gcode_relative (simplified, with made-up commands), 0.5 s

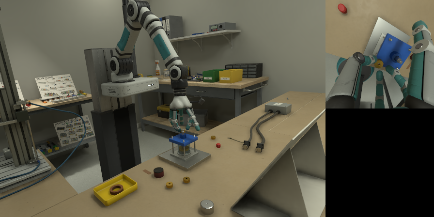R 579 -77 129, 11 -13 -98, -54 -84 5, 32, tips 0 -24 146, 103 -33 137, 14 19 147, -15 20 147, -103 -34 137. Camera 1165 -801 465, -68 70 -25, 73 68 -8

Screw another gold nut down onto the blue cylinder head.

G91 G1 X29.6 Y-36.6 Z45.2 A-0.5 B5.4 C33.6 S32.6
M100 (index) 4.6 -1.1 -4.1
M100 (middle) 1.0 0.5 0.0
M100 (little) -3.7 -0.8 -3.2
